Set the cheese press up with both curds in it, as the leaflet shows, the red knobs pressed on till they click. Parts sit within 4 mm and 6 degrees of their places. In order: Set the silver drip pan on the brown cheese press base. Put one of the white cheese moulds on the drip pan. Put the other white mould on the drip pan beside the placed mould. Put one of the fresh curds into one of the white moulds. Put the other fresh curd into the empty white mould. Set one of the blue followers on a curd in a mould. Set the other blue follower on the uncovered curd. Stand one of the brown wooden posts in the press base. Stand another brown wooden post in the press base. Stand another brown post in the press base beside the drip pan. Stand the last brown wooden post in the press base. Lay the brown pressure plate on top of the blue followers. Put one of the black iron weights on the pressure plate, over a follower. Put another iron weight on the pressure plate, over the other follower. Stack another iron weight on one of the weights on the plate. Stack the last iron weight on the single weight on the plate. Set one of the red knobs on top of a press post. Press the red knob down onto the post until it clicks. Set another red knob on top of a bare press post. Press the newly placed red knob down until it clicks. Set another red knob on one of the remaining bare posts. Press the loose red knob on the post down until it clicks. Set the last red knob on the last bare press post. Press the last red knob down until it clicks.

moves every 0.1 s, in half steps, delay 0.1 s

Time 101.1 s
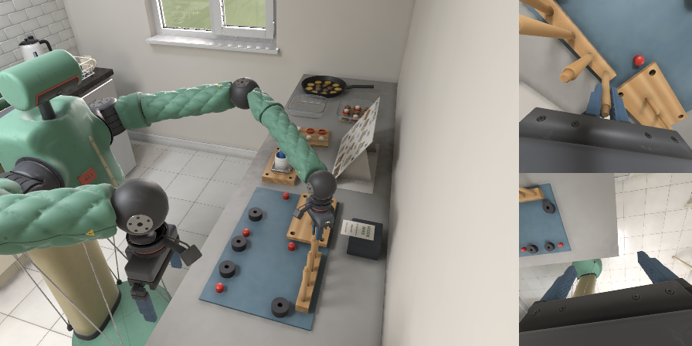C537 R447650352500600500479500402110e321591330 L539725455500600500470500595015e478644565

hold
L497494501
L497488501
L497474501e498492480
L499458504e498486482
L496444507
L492438518
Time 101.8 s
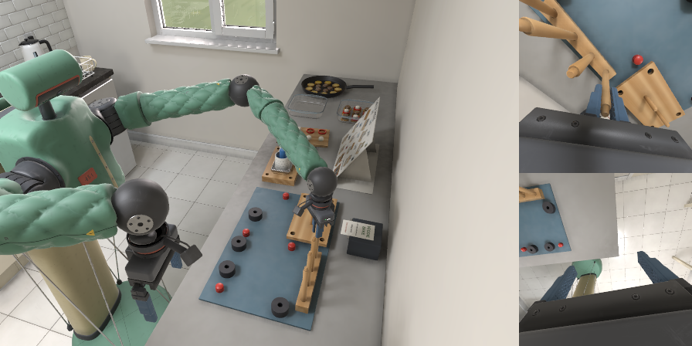C537 R448650352500600500479500402110e321591330 L539721455500600500470500595015e477640565

L485442544
L476458572
L467468597500498500500
L462474607e484486592
L462478614e478486596
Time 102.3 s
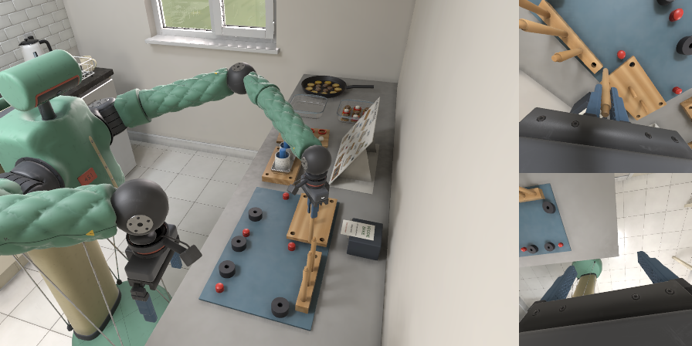C537 R447650352500600500479500402110e321591330 L535709468501600500470500595015e475634580

L461478609499498502500
L463480610
L464478612502496501500
L465480615e465498590
L465478615499496502500e459496592
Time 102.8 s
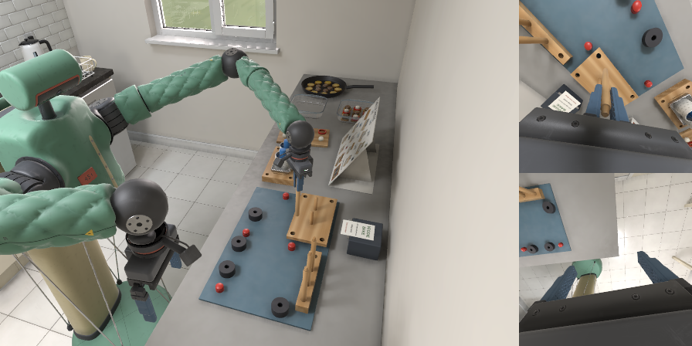C537 R447650352500600500479500402110e321591330 L526704496501600500468500595015e466630608

L467478617
L470478614500498500500
L474478616502498501500
L476478614502496501500e450508578
L478478615e447508575
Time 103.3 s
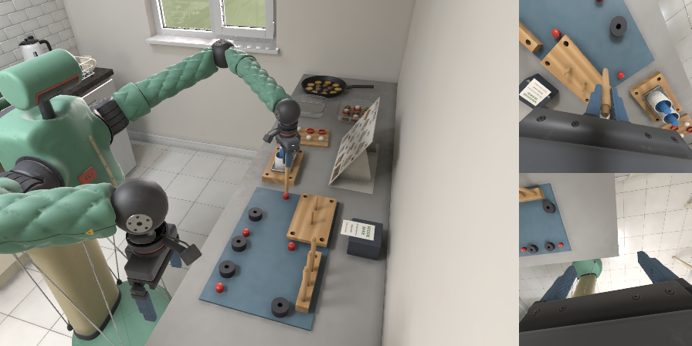C537 R447650352500600500479500402110e321591330 L518699526501600500465500594015e453630635

L480478616500498500500e443512576
L484480617500498500500e445520570
L485478619500496500500e444520566
L488478616e443520561
L492478618e445522555
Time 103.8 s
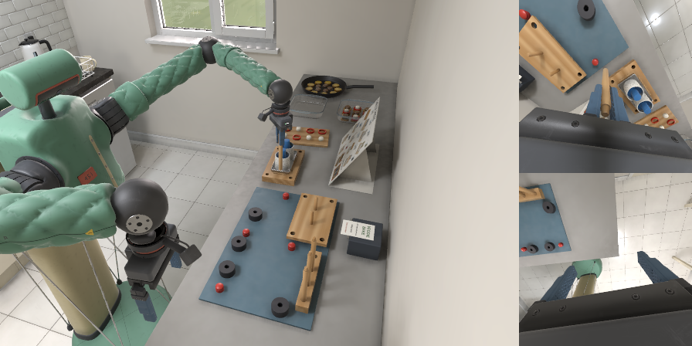C537 R447650352500600500479500402110e322591330 L513694555501600500463501593015e436633656

L496478617502496501500e450524548
L499478616e452522543
L503480617500496500500e453520539
L503482617
L503486615500498500500
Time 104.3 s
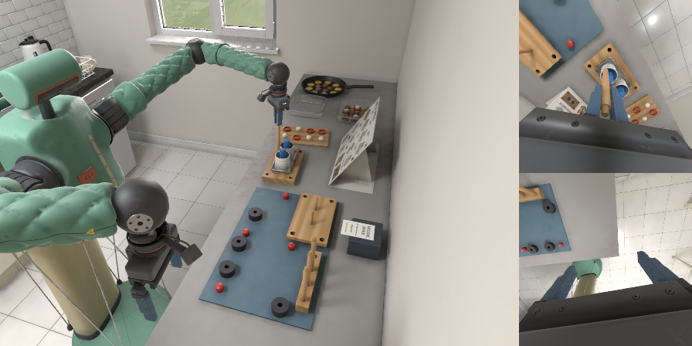C537 R448650352500600500479500402110e322591330 L513689586500600500460500592015e419640672

L505494616502498501500
L505506616502496501500
L505518611e468520521
L503540602
L503558590
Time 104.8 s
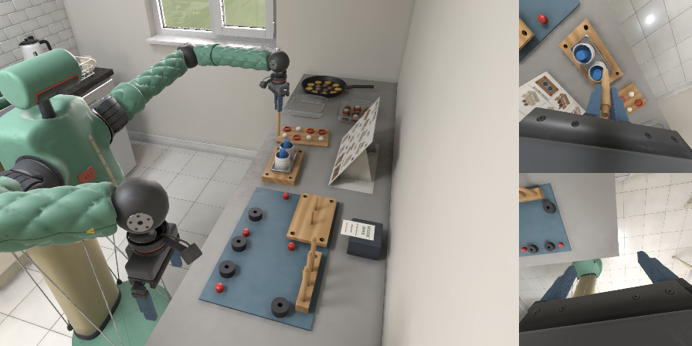C537 R448650352500600500479500402110e322591330 L515690616500600500458500591015e406647681

L502578568
L500584542501498498500
L500572519
L497554508
L496528499
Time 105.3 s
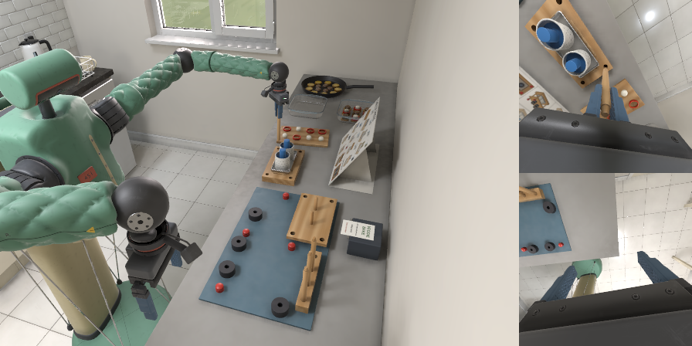C537 R448650353500600500479500402110e322591330 L516709632500600500457500590015e400655684

L497512497500500500500
hold
hold
L496496499
hold
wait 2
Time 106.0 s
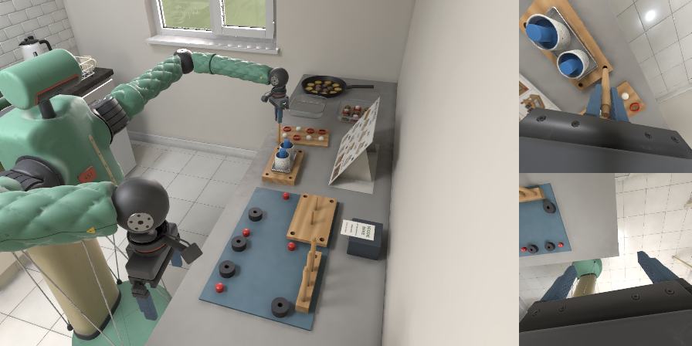C537 R448650353500600500479500402110e322591330 L516714632500600500457500590015e400656685

L497496497
L498494493
hold
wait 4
L496496499
hold
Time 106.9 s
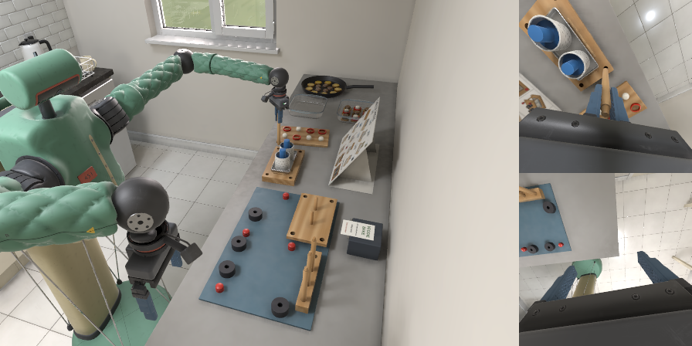C537 R448650352500600500479500402110e322591330 L516713631500600500457500590015e400656684

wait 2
L498500499
L498506499
L496516499
L496522499
L498526499e515494492
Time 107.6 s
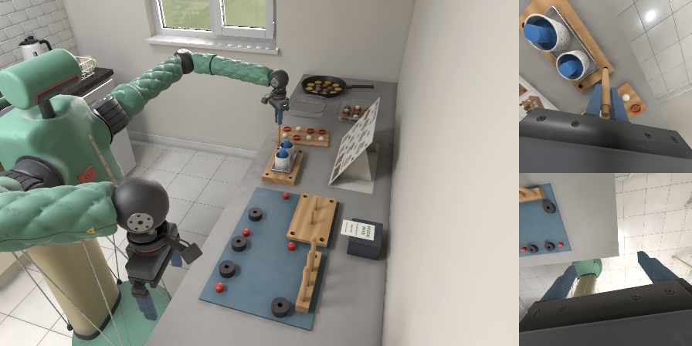C537 R448650352500600500479500402110e322591330 L516716631500600500457500590015e401656684

L498528499
L499530497
L496530499
L496520499
L496510499
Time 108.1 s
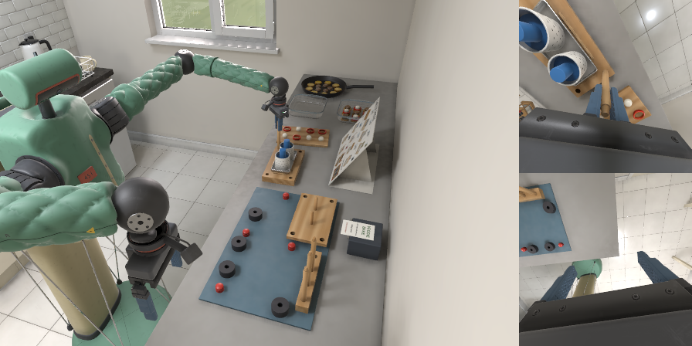C537 R448650352500600500479500402110e322591330 L516725631500600500457500590015e401657684

hold
hold
L498498499500500500517
hold
hold
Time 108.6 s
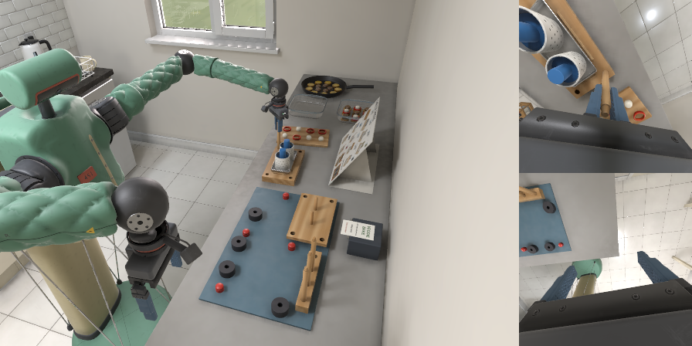C537 R448650352500600500479500402110e322591330 L516726631500600500457500590025e401657684

hold
hold
hold
hold
hold
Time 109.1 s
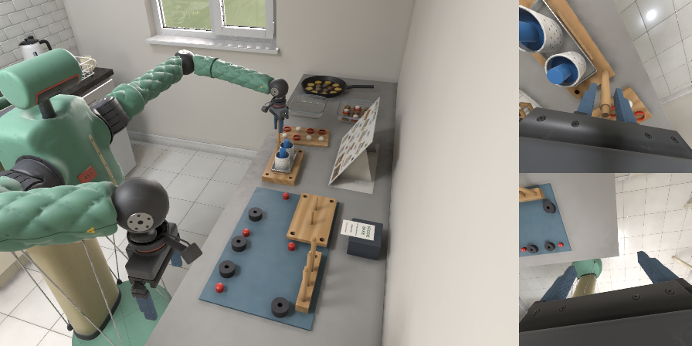C537 R448650352500600500479500402110e322591330 L516726631500600500457500590032e401657684

hold
hold
L497492497
L497486497
L498472499
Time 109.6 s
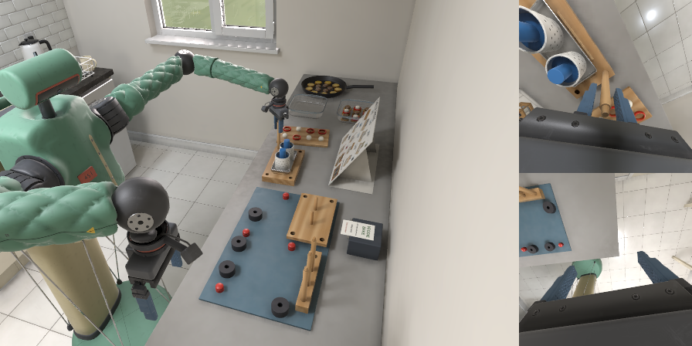C537 R448650353500600500479500402110e322591330 L516725631500600500457500590032e401657684

L498458499
L496442499
L497434497
L498432487
L501442473e526474486
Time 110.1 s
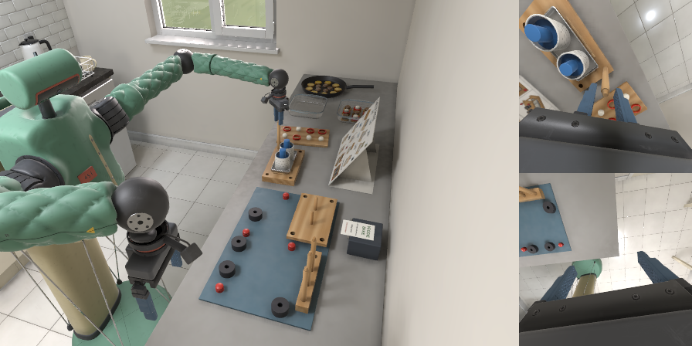C537 R448650352500600500479500402110e322591330 L516713631500600500457500590032e400656685

L502456444
L505470417
L507484397
L509490387500498500500e572466455
L508494382e574464451
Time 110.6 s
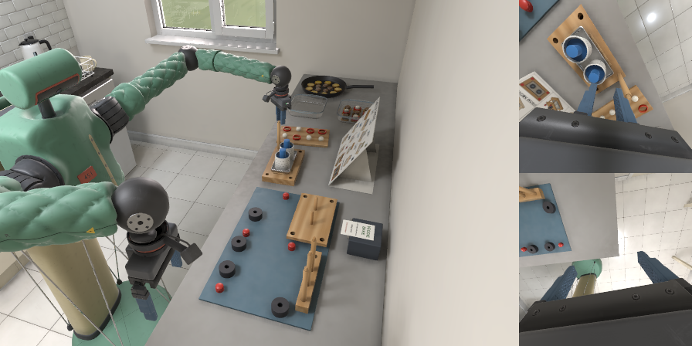C537 R448650352500600500479500402110e322591330 L518706613500600500457500590032e408650680

L508492382500498500500e572464448
L508492382500498500500
L509492381
L510494383498498499500
L507494384498496499500e574470432
